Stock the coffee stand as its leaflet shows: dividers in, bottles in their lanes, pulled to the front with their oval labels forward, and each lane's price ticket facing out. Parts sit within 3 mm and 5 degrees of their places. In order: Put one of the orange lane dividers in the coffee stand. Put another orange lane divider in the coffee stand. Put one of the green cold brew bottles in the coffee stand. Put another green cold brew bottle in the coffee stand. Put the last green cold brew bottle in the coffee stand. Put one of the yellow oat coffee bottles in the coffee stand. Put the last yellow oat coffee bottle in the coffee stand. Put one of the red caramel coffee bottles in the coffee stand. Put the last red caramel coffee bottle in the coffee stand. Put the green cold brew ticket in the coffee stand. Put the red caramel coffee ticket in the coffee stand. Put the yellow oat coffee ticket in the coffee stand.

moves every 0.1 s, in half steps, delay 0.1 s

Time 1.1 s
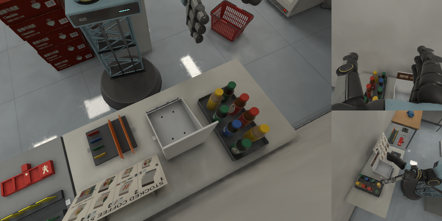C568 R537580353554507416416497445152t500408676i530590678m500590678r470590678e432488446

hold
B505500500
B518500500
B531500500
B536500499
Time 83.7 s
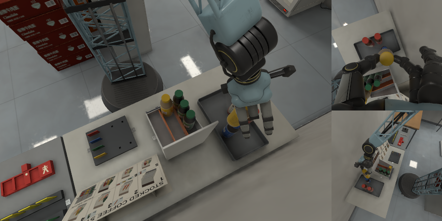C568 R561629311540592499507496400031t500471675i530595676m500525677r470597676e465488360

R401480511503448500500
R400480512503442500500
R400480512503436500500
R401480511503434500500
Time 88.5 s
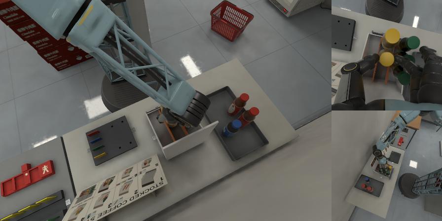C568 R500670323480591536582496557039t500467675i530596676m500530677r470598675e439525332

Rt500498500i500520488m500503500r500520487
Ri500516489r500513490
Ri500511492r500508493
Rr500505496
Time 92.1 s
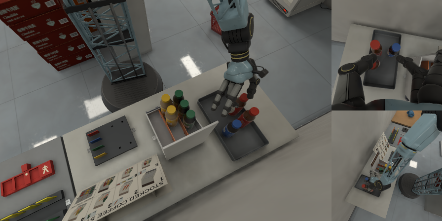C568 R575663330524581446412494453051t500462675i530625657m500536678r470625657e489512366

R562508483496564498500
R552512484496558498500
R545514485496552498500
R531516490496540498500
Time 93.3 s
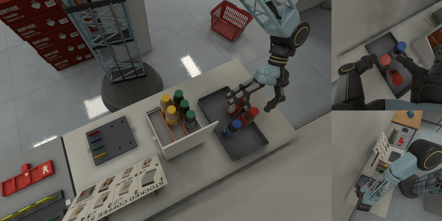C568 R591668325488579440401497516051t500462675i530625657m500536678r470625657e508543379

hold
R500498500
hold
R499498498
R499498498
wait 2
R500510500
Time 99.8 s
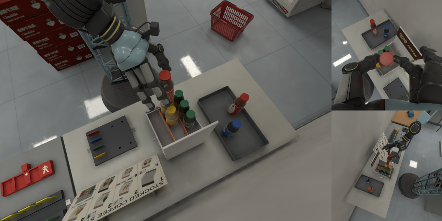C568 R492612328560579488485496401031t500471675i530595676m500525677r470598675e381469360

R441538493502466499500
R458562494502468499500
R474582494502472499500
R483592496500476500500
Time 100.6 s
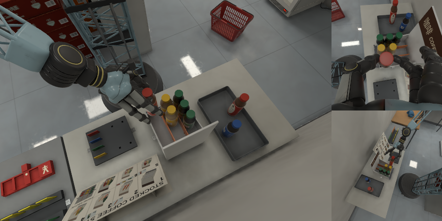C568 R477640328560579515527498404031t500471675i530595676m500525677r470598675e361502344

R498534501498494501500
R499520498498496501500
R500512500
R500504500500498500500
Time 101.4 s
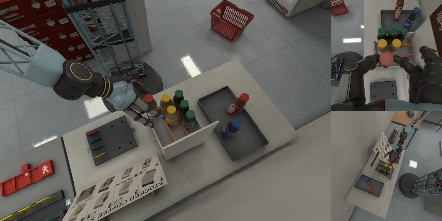C568 R477650328558579519533498406031t500471675i530595676m500525677r470598675e362510340

R500514503
R500530506
R499548508
R498558510497498500500
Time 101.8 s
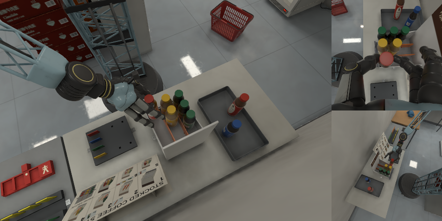C568 R477654328558579519533498406031t500471675i530595676m500525677r470598675e363513338

R495556510
R495544507500500500500
R498528504
R498516501
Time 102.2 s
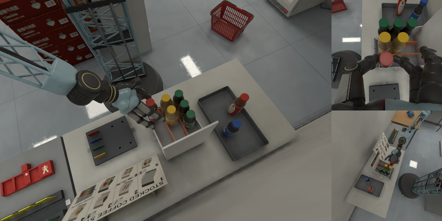C568 R476665330559579519534497406031t500471675i530595676m500525677r470598675e363522335

R498506501
hold
hold
hold
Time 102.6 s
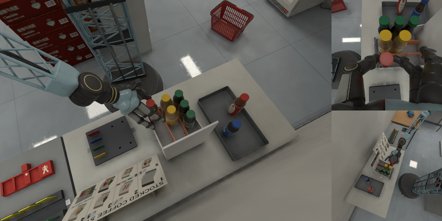C568 R476667330559579519534497406031t500471675i530595676m500525677r470598675e364524335

R500504500t500515495m500478492r500499500
Rt500505499m500492498
Rt500499500m500500501r500501500
Rm500501500r500501500
Rt500499500
Rt500499500m500500499
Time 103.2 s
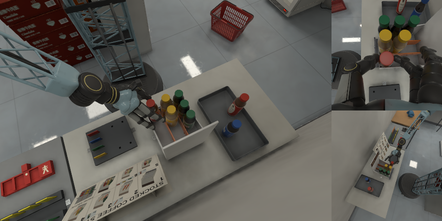C568 R476668330558579519534497406035t500469675i530595676m500528678r470598675e364524334

Rt500497500m500502500
Rt500496500m500504500
Rt500496500m500503500
Rt500498500i500511494m500503500r500510494
Ri500520489m500503500r500518489
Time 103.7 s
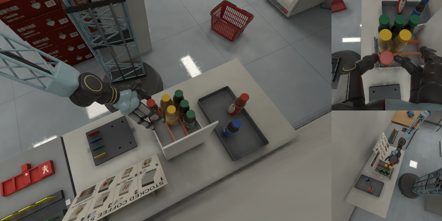C568 R476668330558579519534497406042t500466675i530595676m500531677r470598676e364524334

Rt500499501i500520488m500502501r500520487
Ri500515490m500502501r500514490
Ri500512491r500508493
Rr500506494
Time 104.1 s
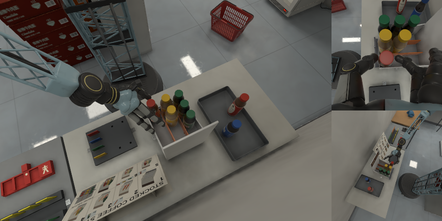C568 R476668330558579519534497406046t500464676i530615664m500534678r470618663e364524334

R500498500t500499500i500505496m500501500
R500484500t500497500i500502498m500503500r500504497
R501468502
R508464503500502500500t500498500m500502500
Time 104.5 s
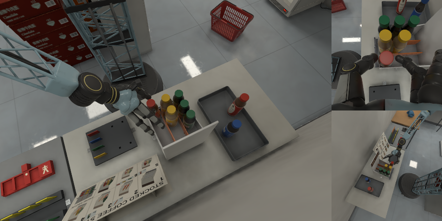C568 R476667330558579519534497406048t500463676i530624658m500535678r470624657e364523335

R521470509500506500500
R550482518500510503500
R576490527500516503500
R594498535500518503500
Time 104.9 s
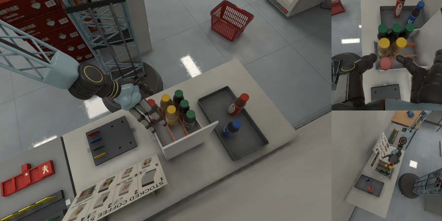C568 R481660332559579516530497405052t500462676i530624657m500537678r470625657e369516335

R599502536500518503500
R602502536500520503500
R605504533497520503500
R610502530497520503500e626494500
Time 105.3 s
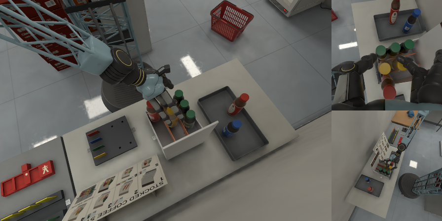C568 R503661339559581508516498401052t500461676i530624657m500537678r470625657e394511332

R616504524500522503500e616508500
R619504519500522503500e619514506
R621504512498522504500e620512513
R621504506498522504500e612516517
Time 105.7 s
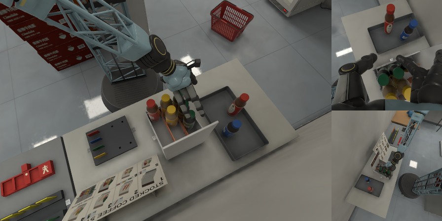C568 R527662344557582498500498400052t500461676i530624657m500537678r470625657e420512332

R622502501500522503500e612516523
R620504495500522503500e613514530
R617504492500520503500e616508540
R614502492500520503500e618502551
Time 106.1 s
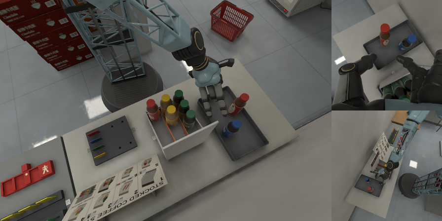C568 R554663344554584489484498401052t500461676i530624657m500537678r470625657e446515337

R604504492497520503500
R594510493497518503500
R569514494498514501500
R537514494500508500500
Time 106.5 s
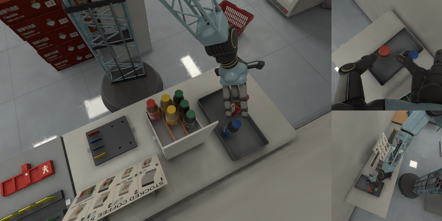C568 R577665342550585482470498405052t500461676i530624657m500537678r470625657e470516349

R512512495500504500500
R503506497
hold
R500502500
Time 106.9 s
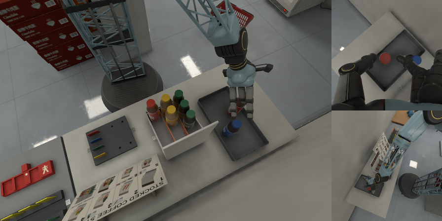C568 R582667341549585480466498406052t500461676i530624657m500537678r470625657e476518352

hold
hold
hold
R500510500
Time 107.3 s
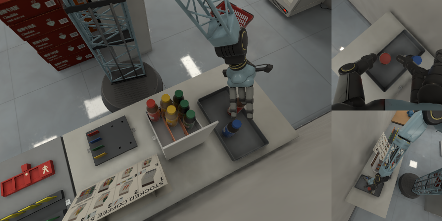C568 R582668341549585480466498406052t500461676i530624657m500537678r470625657e476518352

R498524501497502500500
R498538501
R498546501
R497540500
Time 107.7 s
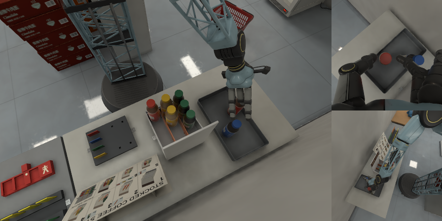C568 R582672341548585479465496406052t500461676i530624657m500537678r470625657e476523350

R497528500
R499512498
hold
hold
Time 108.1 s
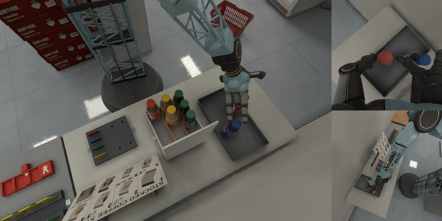C568 R582679341548585479465496406052t500461676i530624657m500537678r470625657e476530349

hold
Rt500504500m500496500
Rt500507500m500493500
Rt500510500m500490500
Rt500502499m500497499
Rt500508498i500496503m500488497r500498502
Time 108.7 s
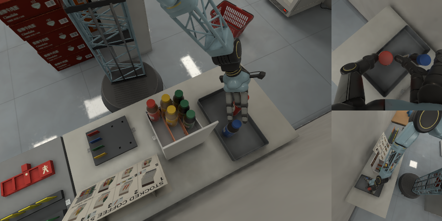C568 R582679341548585479465496406040t500467676i530624657m500531678r470625657e476530349

R500500500t500514495i500493506m500479492r500494505
Rt500520493i500492506m500471488r500491508
Ri500492506m500473489r500492507
R500492500t500521493i500492506m500472489r500492506
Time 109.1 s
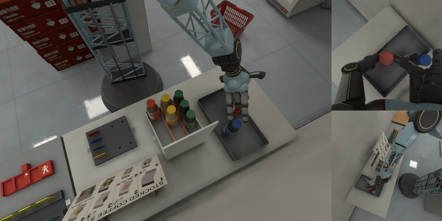C568 R582679341548585479465496406032t500470675i530618662m500525677r470619662e476530349

R500480500i500492505r500492506
R500460500i500492505
R498440501500502500500i500492505m500471489r500498501e494446511
R498420501500506500500i500492505
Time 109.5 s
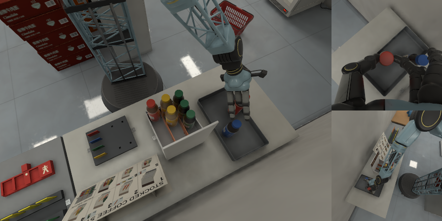C568 R582675341549585479465496406031t500471675i530609668m500526677r470609670e476526350

R498406501500510500500i500492504
R497396503501512502500i500491504r500497502
R490394501501516502500t500519494i500493503r500495503
R476398497500518500500
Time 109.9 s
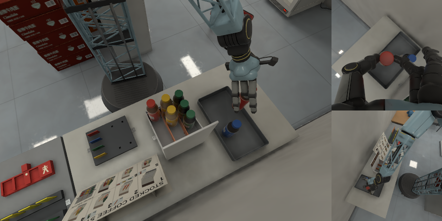C568 R582656341547585476459497409031t500471675i530599674m500526677r470607670e475509355

R459408493500522500500e466418524
R441420487501526502500
R425434483501528502500r500498501
R412444481500530500500
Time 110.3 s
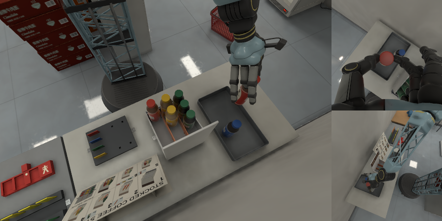C568 R573636339543585468444497417032t500471675i530595676m500526677r470603673e468490361

R401454477498534501500
R390460473500534503500
R386464472501536502500r500498501
R382466470501536502500
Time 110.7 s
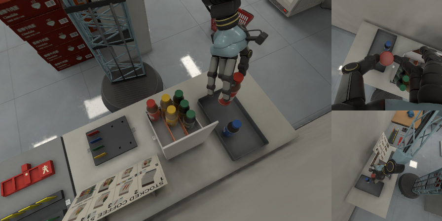C568 R552626334534585459426497433032t500471675i530595676m500526677r470601674e456477364

R380468471500536503500e444454514
R380468471498536501500e443456517
R382468470500536500500
R382468470501536502500
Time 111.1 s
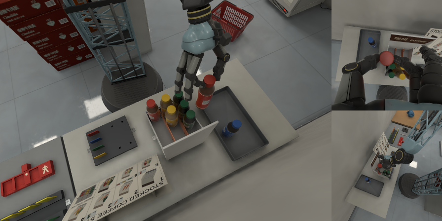C568 R527619328522584451411497455032t500471675i530595676m500526677r470600675e443467367

R385468470500536503500
R393478473500536503500
R405492476501532502500
R424512479501530502500
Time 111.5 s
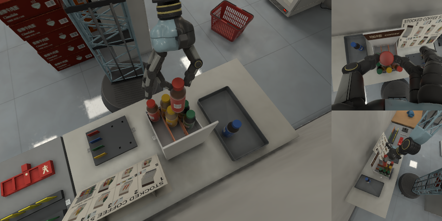C568 R502613322509585447402497479032t500471675i530595676m500526677r470600675e433458373

R438532483498528501500
R454556487498524501500
R471576494500522500500
R480588496500520500500e528574434
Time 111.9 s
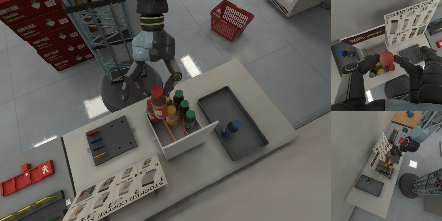C568 R488620318498585447400497499032t500471675i530595676m500526677r470600675e432461369

R487592498500518503500
R494586500498514501500
R498572501500510500500
R498554501500508500500
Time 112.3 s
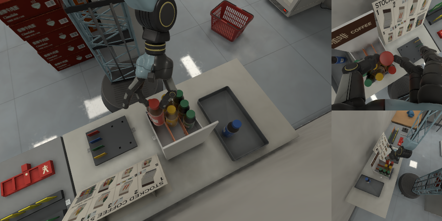C568 R485639317490585447401496513032t500471675i530595676m500526677r470600675e439478355

R498536501500506500500
R500524503500504500500
R501512502
R498506501
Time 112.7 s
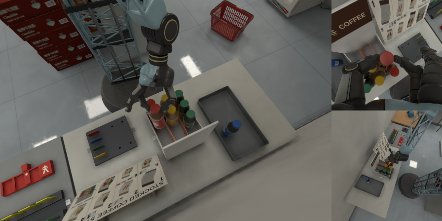C568 R484649317487585448402496518032t500471675i530595676m500526677r470600675e443486350

R498502501
hold
hold
hold
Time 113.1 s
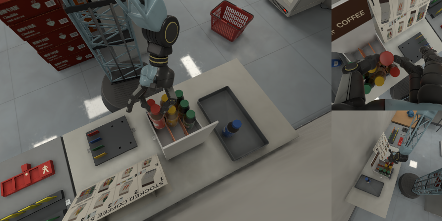C568 R484650317487585448402496518032t500471675i530595676m500526677r470600675e443487350

hold
R498512501
R497530503
R497548505
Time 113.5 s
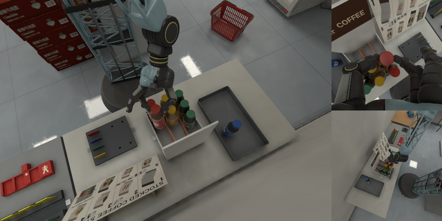C568 R484651318487585448402496518032t500471675i530595676m500526677r470600675e443488349

R497556508500502500500
R497552508
R497544508
R497530505
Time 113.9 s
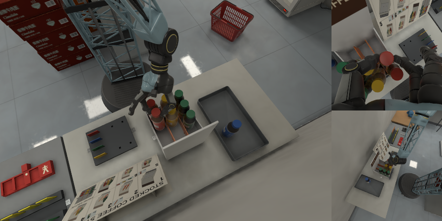C568 R484663319487585448402496519032t500471675i530595676m500526677r470600675e447498344

R498516501
R500504500
hold
hold
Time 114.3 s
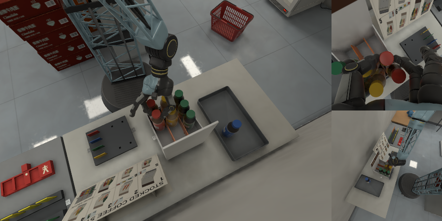C568 R483667319487584448402496519032t500471675i530595676m500526677r470600675e448503343

hold
R498502501t500510497m500485495
Rt500500501m500499500
Rt500499500m500501500
hold
Rt500500499
R500502500t500499500i500502499m500501500r500502499
Rt500495500i500504498m500505500r500503498
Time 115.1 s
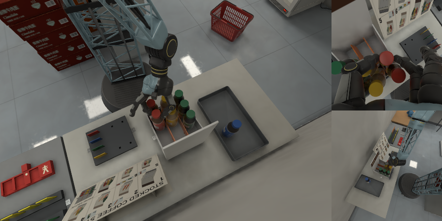C568 R483667319487585448402496519036t500468675i530595676m500528677r470600675e448503343

Rt500494500i500516492m500507500r500513492
Rt500494500i500520489m500505500r500518488
Rt500498500i500516490
Ri500514490r500511491
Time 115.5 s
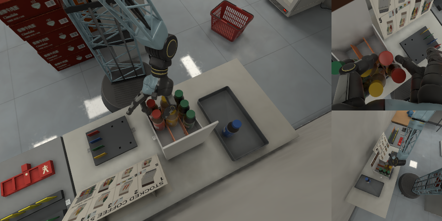C568 R483667319487585448402496519047t500463675i530612667m500534677r470614666e448503343

Rt500501500i500510492r500507494
Ri500507494r500506495
Rm500500501
Ri500505496
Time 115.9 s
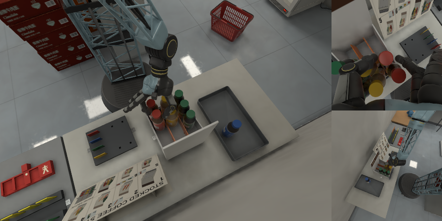C568 R483667319487585448402496519047t500463675i530621661m500534677r470624658e448503343

R500490500t500496500i500505496m500505500
R500474500t500492500m500508500
R497454500500498500500t500491500m500509500
R493438498497494500500e476446521
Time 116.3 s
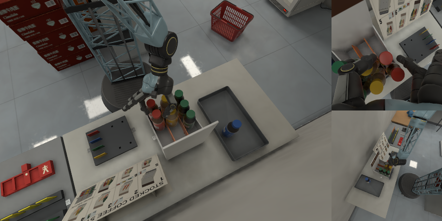C568 R483664319487585448402496518057t500459676i530624657m500539678r470625657e447501344

R484442493496492501500e470450518
R470460489496490501500
R452488484494486500500
R431520478494484500500
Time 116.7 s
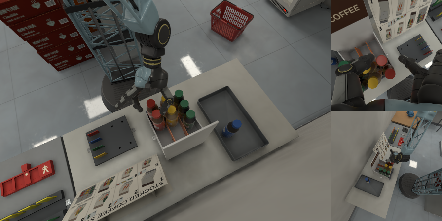C568 R479653318491583445401496511065t500455675i530625657m500543678r470625657e441490347

R413546472492482499500
R400560467492480499500
R395566467492480499500
R393568468490480498500
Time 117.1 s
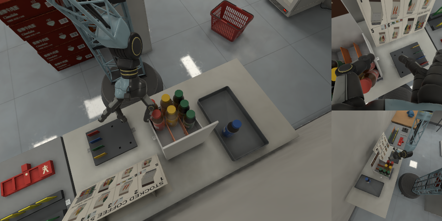C568 R460663311498580440400496498066t500454675i530625657m500543678r470625657e429497340

R395570467490478498500
R393570465490478498500
R392570466492480497500
R392568466490480495500
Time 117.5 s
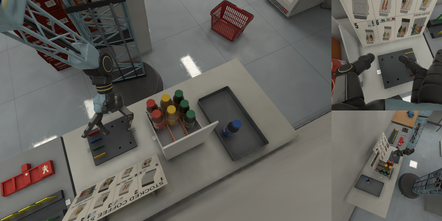C568 R437678304509576436402497482066t500454675i530625657m500543678r470625657e407513331

R392568466490478495500
R392570466492478497500
R399568468492480497500
R411564473492482497500
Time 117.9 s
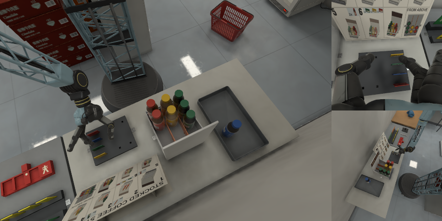C568 R415693297521572434406497467066t500454675i530625657m500544678r470625657e381529329

R433554481495486497500
R461540489496492498500e467542505
R482526494e490530501
R495514497
